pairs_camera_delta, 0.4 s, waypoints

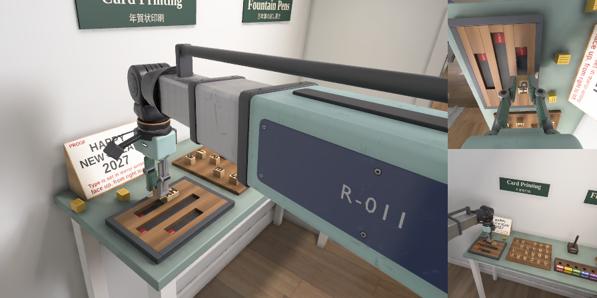R -145 81 660, -5 89 45, -78 -31 54, 23. Base. Camera 434, 5 -89 -44

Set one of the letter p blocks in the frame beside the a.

position x=-1 y=+18 z=+10 grip=-23 | base forward=+0 left=+0 turn_left=+0.0
